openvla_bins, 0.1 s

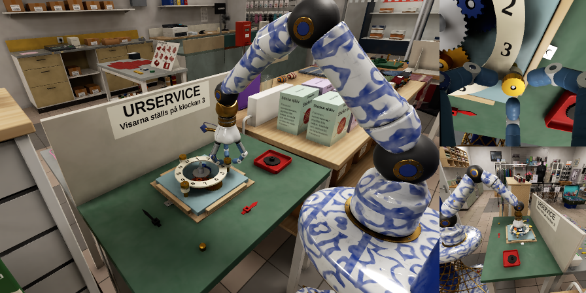R 29 53 883, 3 87 49, 83 -30 48, 37, tips 0 -27 132, 23 13 132, -22 13 132. Base. Camera 549, -2 -87 -49

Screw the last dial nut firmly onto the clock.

128 128 128 126 89 106 68 128 128 128 128 128 128 128 128 128 128 128 128
